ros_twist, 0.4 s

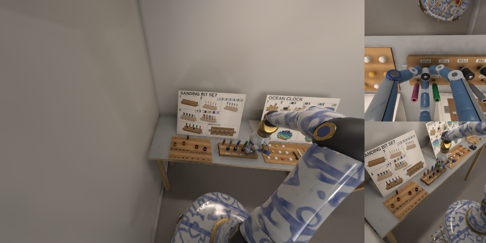R 513 -67 906, -3 -1 -100, 25 97 -2, 19, tips 0 -16 146, 15 9 147, -16 9 146. Base. Camera 15 180 1541, 64 25 -72, 36 -93 0

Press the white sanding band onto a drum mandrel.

twist: {linear: {x: -0.001, y: -0.001, z: 0.013}, angular: {x: 0.00, y: 0.00, z: 0.00}}
gripper: {position: 0.027}
thumb: {thumb_x: 0.000, thumb_y: -0.014, thumb_z: 0.001}
index: {index_x: 0.011, index_y: 0.006, index_z: 0.001}
middle: {middle_x: -0.010, middle_y: 0.007, middle_z: 0.001}
cmd_vel: {linear: {x: 0.000, y: 0.000}, angular: {z: 0.000}}
